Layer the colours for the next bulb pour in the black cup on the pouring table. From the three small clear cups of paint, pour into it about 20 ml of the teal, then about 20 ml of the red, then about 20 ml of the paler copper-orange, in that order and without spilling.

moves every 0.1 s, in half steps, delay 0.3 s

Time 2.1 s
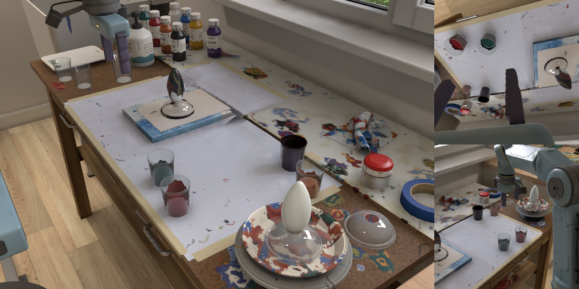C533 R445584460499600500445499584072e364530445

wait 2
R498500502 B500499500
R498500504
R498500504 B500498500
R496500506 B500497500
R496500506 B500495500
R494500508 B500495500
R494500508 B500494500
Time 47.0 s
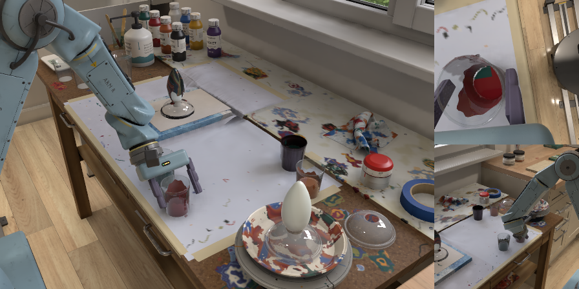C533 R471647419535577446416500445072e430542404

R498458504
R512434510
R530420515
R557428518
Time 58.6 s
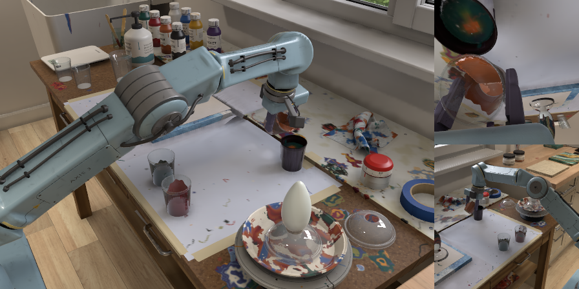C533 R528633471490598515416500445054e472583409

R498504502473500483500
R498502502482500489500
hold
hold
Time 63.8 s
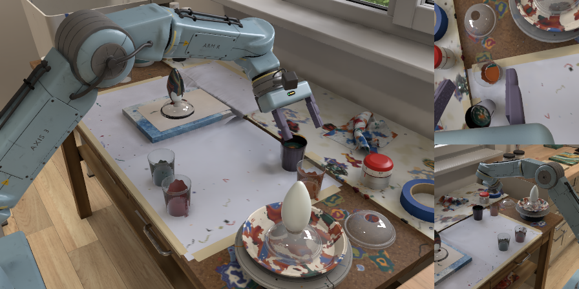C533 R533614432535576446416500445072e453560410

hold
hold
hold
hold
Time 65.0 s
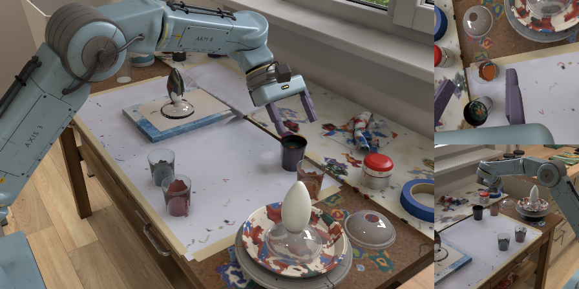C533 R531612432535576446416500445072e450557409

hold
hold
hold
hold
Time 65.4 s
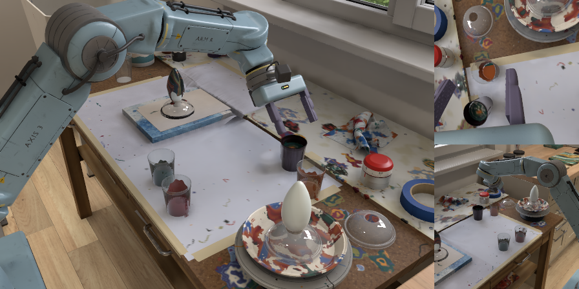C533 R531612432535576446416500445072e450557409

done
